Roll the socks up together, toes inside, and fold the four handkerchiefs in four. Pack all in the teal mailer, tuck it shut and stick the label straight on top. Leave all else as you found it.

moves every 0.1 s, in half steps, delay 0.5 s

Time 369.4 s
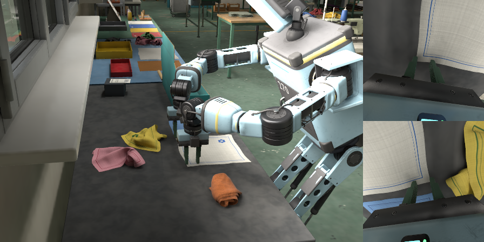C523 R502675614500600500402500482032e533610683 L514675556500600500598500518031e576617512

R500508500
R500508500
R500510500
L500506500
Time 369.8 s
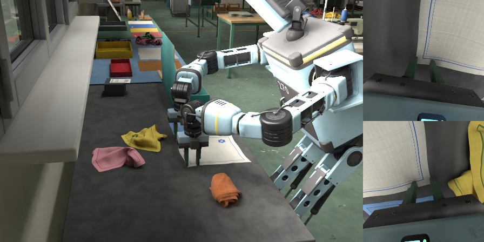C523 R503678613500600500402500482032e533612682 L514678557500600500598500518031e576618512

R500508500
hold
R500506500500500500495 L500506500500500500496
L502506501
R502506501500500500497 L504506501500500500495
hold
R504508501500500500495 L504506499501500498497
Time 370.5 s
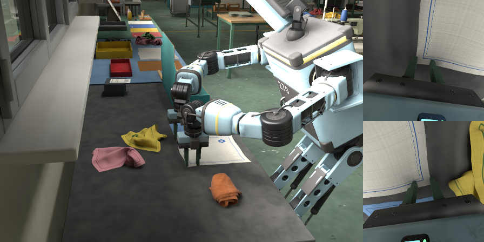C523 R503678613500600500402500482032e533612682 L514678557500600500598500518031e576618512

hold
R504506501500500500497 L504508499500500500496
hold
R504508501500500500496 L504506499498500499496
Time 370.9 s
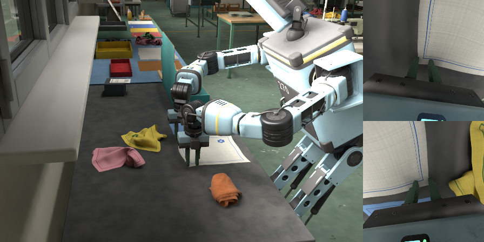C523 R503678613500600500402500482025e533612682 L514678557499600500598501518023e576618512

L504506499
R504508501502500501496 L504508499501500498497
L504508499
R504506501500500500497 L504506499500500500497
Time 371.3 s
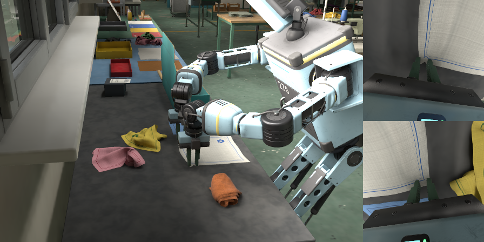C523 R504678613500600500402500482017e533612683 L514678557499600500598501518017e577618511

L504506499
R502508501500500500497 L504508499501500498497
R504508501 L504508499
L504508499
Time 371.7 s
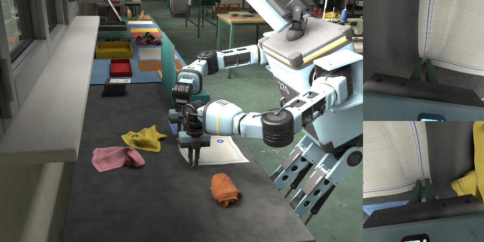C523 R504678613500600500402500482010e533612683 L515678557500600500598500518010e577618511

R503508503
L506506500
R504508501
L503508497
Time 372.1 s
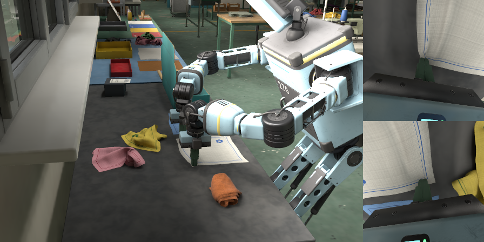C523 R505678613499600500402499482000e533612683 L516678557500600501598500518000e577618511

hold
R501506502
hold
hold
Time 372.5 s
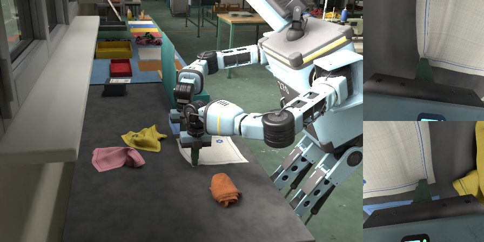C523 R505678613499600500402499482000e533612684 L516678557500600501598500518000e578618511

R501492502501502498500 L502494499496500499500
R501478502501502498520 L502482499496498499520
R500478500 L502480501
R502490501500500500540 L504490499501500498540
R504498501 L506498500
R504498501500500500531 L504498499500500500532
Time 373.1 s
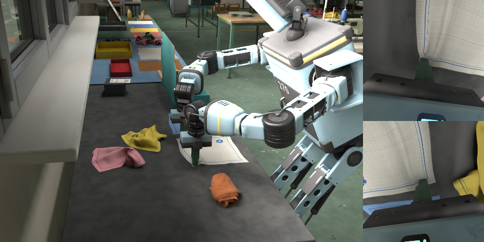C523 R506678614500600500402500482000e533612684 L516678557500600501598500518000e578618511

R504496501 L506498500
R504496501 L506498500
hold
hold
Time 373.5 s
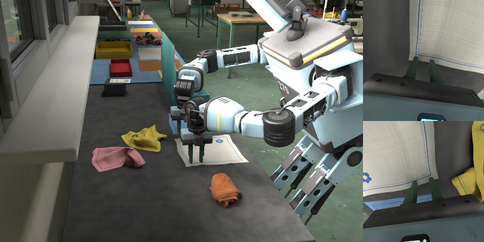C523 R506675614500600500402500482036e533610684 L517675557501600499598499518035e578617510

L500500500
hold
R501502498 L500502500
R499510496 L496508501
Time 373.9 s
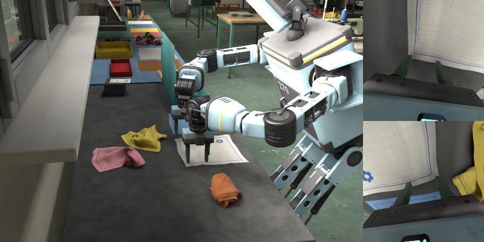C523 R507674614500600500402500482060e533610685 L518674557500600499598500518060e578617509

R498518493 L494516500
R496522491 L492520500
R496520491 L492518500
R499514496 L496514501
R501510498 L500510500
L500510500
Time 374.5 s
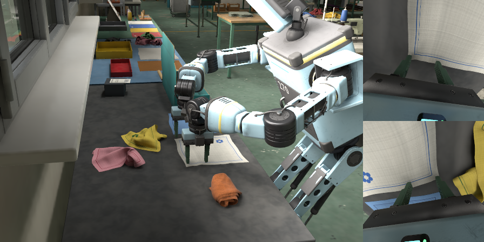C523 R507676613500600500402500482060e533611684 L518676557500600499598500518060e578618510

R501508498 L500508500
hold
hold
R500506500
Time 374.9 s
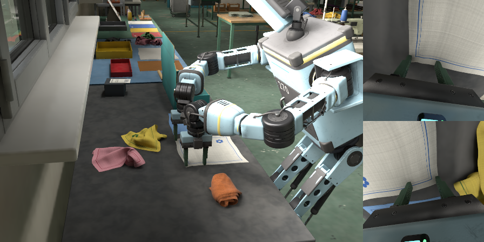C523 R506678612500600500402500482060e534612682 L517678557500600499598500518060e578619511

hold
L500506500
R500506500500500500492 L500506500500500500493
hold
L501506498501500498490
hold
L500508500498500499510
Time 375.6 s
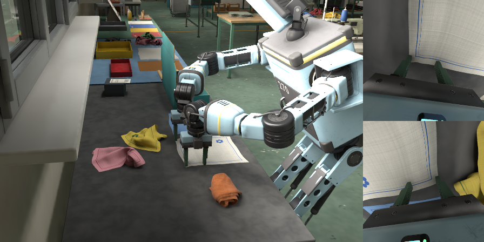C523 R506678612500600500402500482060e534613682 L517678557500600499598500518060e577619511

hold
L501506498
R500508500500500500503
L501508498
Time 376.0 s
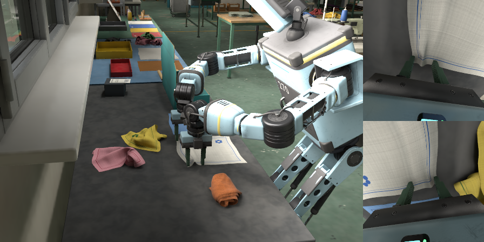C523 R506678612501600500402501482052e534613682 L517678557500600500598500518045e577619511

hold
R500506500500502500497
hold
L501506498
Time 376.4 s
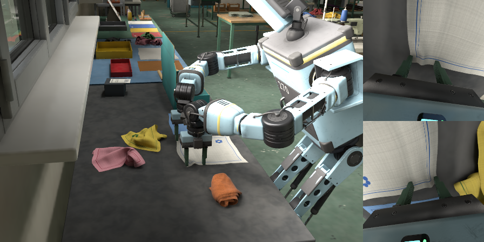C523 R506678612500600500402501482055e534613682 L517678557500600499598500518054e577619511

R499508502
hold
L501508498
R500506500500500500503
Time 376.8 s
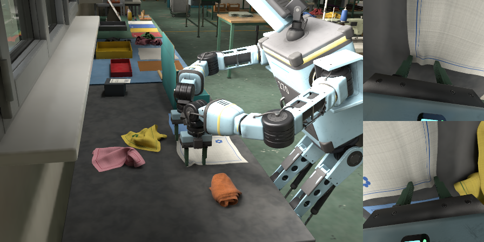C523 R506678612501600500402501483052e534613682 L517678557500600499598500518054e577619511

hold
R500508500500500500497
hold
L501506498
R499506502
L501508498
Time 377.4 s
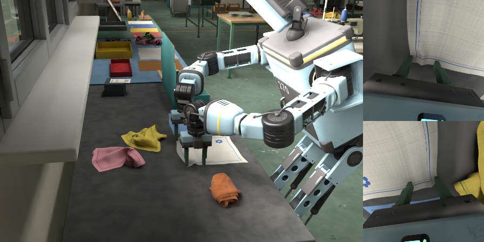C523 R506678612501600500402501483055e534613682 L517678557500600499598500518054e577619511

hold
R498508499500500500503
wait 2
R499506502500500500497
L501506498
R499508502
